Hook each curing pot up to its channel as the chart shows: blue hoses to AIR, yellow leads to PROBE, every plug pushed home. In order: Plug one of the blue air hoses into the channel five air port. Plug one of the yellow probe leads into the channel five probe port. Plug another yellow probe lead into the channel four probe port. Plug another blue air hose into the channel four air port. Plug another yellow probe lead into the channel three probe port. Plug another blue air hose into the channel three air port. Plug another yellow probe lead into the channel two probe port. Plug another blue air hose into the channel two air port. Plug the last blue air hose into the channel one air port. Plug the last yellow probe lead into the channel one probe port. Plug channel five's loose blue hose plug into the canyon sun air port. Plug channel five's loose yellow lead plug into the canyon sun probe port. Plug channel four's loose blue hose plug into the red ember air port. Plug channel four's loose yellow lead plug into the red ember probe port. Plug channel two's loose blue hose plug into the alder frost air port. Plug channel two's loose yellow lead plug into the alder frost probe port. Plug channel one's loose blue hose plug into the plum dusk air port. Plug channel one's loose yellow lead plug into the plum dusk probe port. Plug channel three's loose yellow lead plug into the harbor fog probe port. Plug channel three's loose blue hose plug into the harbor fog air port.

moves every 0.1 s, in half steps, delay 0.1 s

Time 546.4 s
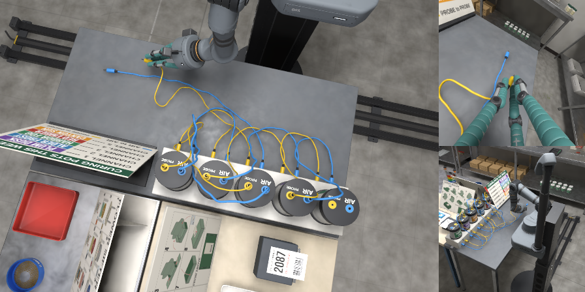C578 R452743376421559515453426548015e513639365

R610480496483520495500
R611480494483520495500
R611480492483522495500
R611478492483522495500e598460480
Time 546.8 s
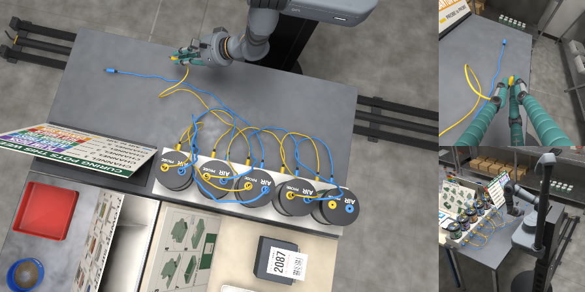C578 R476739375425564517459435564015e534631361

R611478492483520495500
R610480490481520494500
R607478485481522494500
R600470474479524494500
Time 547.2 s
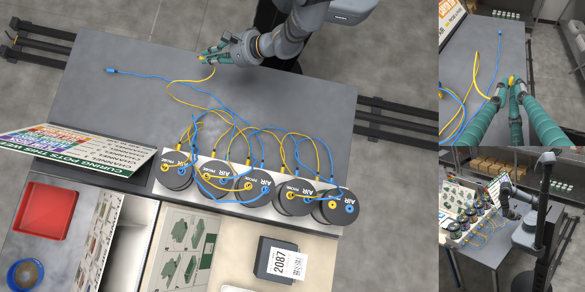C578 R500734373429569517467446578015e554623361

R592464459477526493500e528448523
R582458446477528493500e510448516
R574452437475528492500
R570448429473528494500
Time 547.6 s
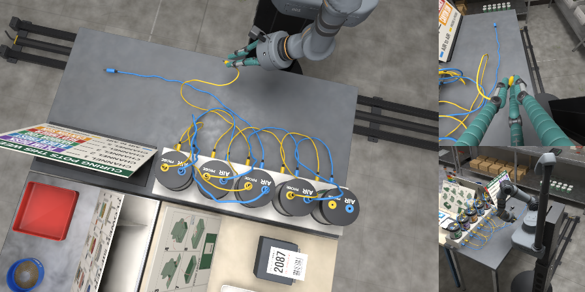C578 R518725364436575518481462591015e557611365

R568448429472528496500
R570446429472526496500
R570446429472526496500
R568446427472528496500
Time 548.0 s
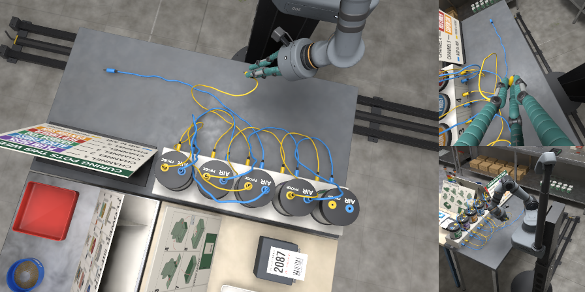C578 R533713349443581514499482598015e557605367

R568448427472528496500
R569450425472526496500
R568450422472526496500
R565452417472526496500
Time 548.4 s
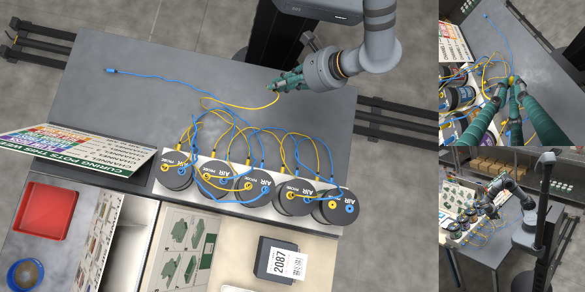C578 R547702334448585508519502598015e559602364

R564456413472526496500
R561460410472524496500e525516468
R561462410472524496500
R560462407472524496500
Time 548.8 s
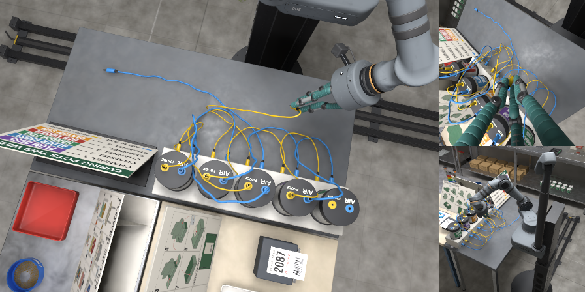C578 R560693315452588501538519591015e565605357

R560460406472524496500
R560462407475524494500
R560462407472524496500
R554466406472524496500
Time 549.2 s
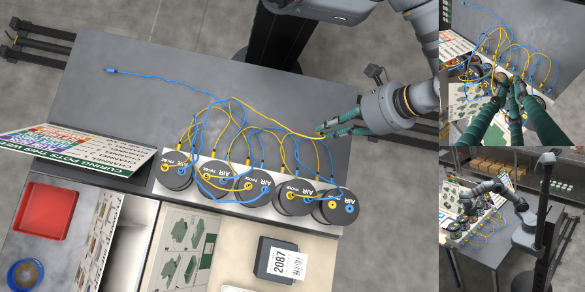C578 R573684296455589494555533577015e574609347

R546474403474522496500
R537482400474522496500
R531488399474522496500
R526494401474520496500
